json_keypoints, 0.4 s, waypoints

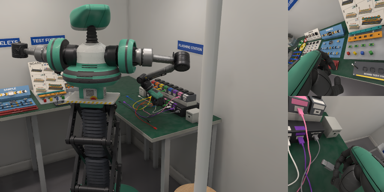R 221 -367 91, 5 -2 -100, -27 -96 1, 0, tips 17 39 106, 20 53 108, 7 44 63, -10 43 57, -22 42 51. L 374 360 247, -1 1 -100, -25 -97 0, 8, tips 18 -31 107, 18 -64 108, 6 -44 75, -10 -40 66, -21 -39 59. Base. Camera -1523 -482 763, 94 11 -32, 12 -99 0
{"right": {"points": [215.6, -363.8, 210.8, 224.1, -356.9, 90.8, 218.6, -376.1, 91.0], "thumb": [17.2, 39.4, 106.1], "index": [19.5, 52.5, 108.2], "middle": [6.8, 44.4, 63.1], "ring": [-9.8, 42.8, 56.7], "little": [-21.9, 42.1, 51.4]}, "left": {"points": [375.4, 359.6, 366.8, 370.9, 346.5, 246.7, 378.0, 374.0, 246.8], "thumb": [17.9, -30.6, 106.8], "index": [17.7, -64.1, 107.9], "middle": [6.4, -43.8, 74.6], "ring": [-10.1, -40.3, 65.8], "little": [-21.2, -39.0, 59.5]}, "base": [0.0, 0.0, 0.000]}

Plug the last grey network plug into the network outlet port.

{"right": {"points": [162.0, -460.0, 188.7, 173.6, -457.6, 68.9, 160.0, -472.3, 69.0], "thumb": [19.0, 49.8, 100.0], "index": [20.9, 42.0, 101.0], "middle": [6.7, 44.3, 62.9], "ring": [-9.9, 42.6, 56.9], "little": [-21.6, 42.1, 51.2]}, "left": {"points": [375.5, 359.5, 366.7, 371.0, 346.3, 246.6, 378.2, 374.2, 246.7], "thumb": [18.0, -30.5, 106.8], "index": [17.6, -63.8, 107.9], "middle": [6.3, -44.0, 74.7], "ring": [-10.2, -40.3, 65.4], "little": [-21.6, -38.9, 59.4]}}
